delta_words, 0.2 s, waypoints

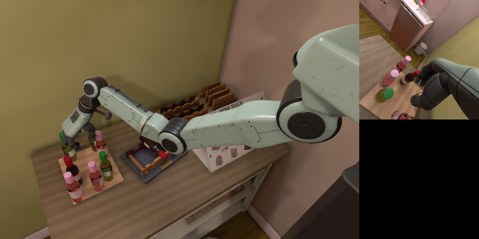R -349 772 639, 4 99 16, -81 13 -58, 39, tips 20 27 149, 30 84 150, 8 85 150, -13 48 80. Base. Camera 1012, 4 70 72, 100 -6 0

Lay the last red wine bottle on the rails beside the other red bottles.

R left 38 up 5 near 31 tipnear 5 cw 2 tipleft 2t500500500i500499500m500499500r500500499
